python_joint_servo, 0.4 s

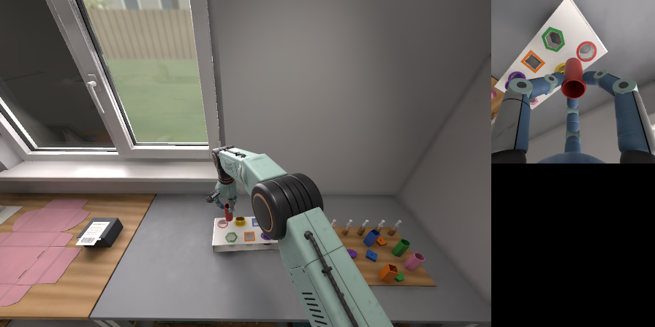R joints -27 55 53 -2 68 5, 588 305 188, -1 0 -100, 92 39 -1, 28, tips 0 -22 146, 20 11 146, -18 10 146. Torso joints 310. Base. Camera 57 213 799, 81 3 -58, 4 -100 0
arm.servo_j([-0.473, 0.957, 0.926, -0.036, 1.188, 0.082])
arm.gripper.move(0.028)
arm.move_thumb(0.000, -0.022, 0.146)
arm.move_index(0.020, 0.011, 0.146)
arm.move_middle(-0.018, 0.010, 0.146)
torso.move(0.310)
base.move(0.000, 0.000, 0.000)

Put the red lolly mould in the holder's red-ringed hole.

arm.servo_j([-0.508, 1.093, 0.753, -0.036, 1.219, 0.114])
arm.gripper.move(0.013)
arm.move_thumb(0.000, -0.016, 0.144)
arm.move_index(0.014, 0.007, 0.143)
arm.move_middle(-0.011, 0.006, 0.143)
